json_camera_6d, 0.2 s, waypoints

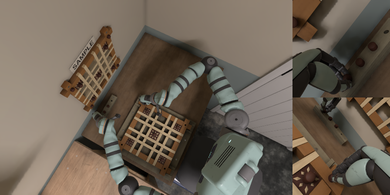R -11 32 1063, -5 28 96, -94 -34 5, 0, tips 13 34 105, 18 42 106, 4 41 104. L -266 118 1061, -4 26 97, 80 59 -13, 9, tips 12 -27 105, 18 -50 106, 3 -46 105. Base. Camera 1091, 0 -28 -96
{"right": {"position": [-0.011, 0.032, 1.063], "rotation": [-0.340, 0.898, -0.278, -0.939, -0.339, 0.053], "gripper": 0.000, "thumb": [0.013, 0.034, 0.105], "index": [0.018, 0.042, 0.106], "middle": [0.004, 0.041, 0.104]}, "left": {"position": [-0.266, 0.118, 1.061], "rotation": [0.600, -0.767, 0.225, 0.799, 0.588, -0.125], "gripper": 0.009, "thumb": [0.012, -0.027, 0.105], "index": [0.018, -0.050, 0.106], "middle": [0.003, -0.046, 0.105]}, "base": [0.000, 0.000, 0.000]}

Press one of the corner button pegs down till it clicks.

{"right": {"position": [-0.012, 0.034, 1.074], "rotation": [-0.341, 0.898, -0.278, -0.939, -0.339, 0.057], "gripper": 0.000, "thumb": [0.013, 0.037, 0.104], "index": [0.018, 0.039, 0.105], "middle": [0.004, 0.039, 0.105]}, "left": {"position": [-0.266, 0.118, 1.062], "rotation": [0.601, -0.767, 0.225, 0.799, 0.588, -0.127], "gripper": 0.000, "thumb": [0.012, -0.030, 0.104], "index": [0.018, -0.047, 0.105], "middle": [0.003, -0.045, 0.105]}, "base": [0.000, 0.000, 0.000]}
